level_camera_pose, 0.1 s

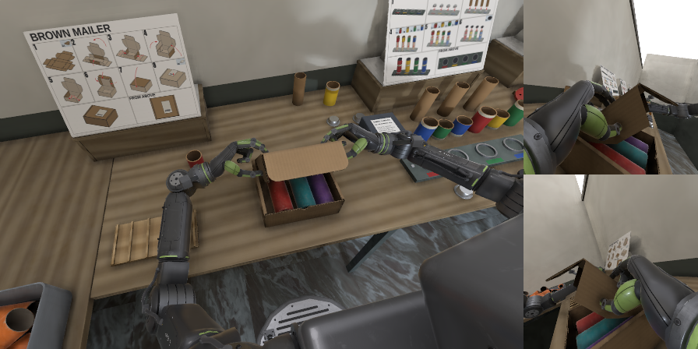R 177 521 454, -85 24 -48, -52 -57 64, 27, tips 15 18 124, 15 77 125, 6 44 74, -10 40 66, -21 39 60. L -17 523 419, 96 24 -11, -23 58 -78, 43, tips 14 -19 124, 23 -76 125, 6 -76 125, -10 -40 66, -21 -39 60. Base. Camera 686, -2 81 59, 100 3 0
R544630364415524452448443564027t500500500i500500500m500500500r500500500l500500500 L496631355596524489477558422043t500500500i500500500m500500500r500500500l500500500 B500500500

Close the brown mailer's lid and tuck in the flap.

R545633361415528457450432554027t499500500i500499500m500500499 L496634352596528493475568431043t499501500
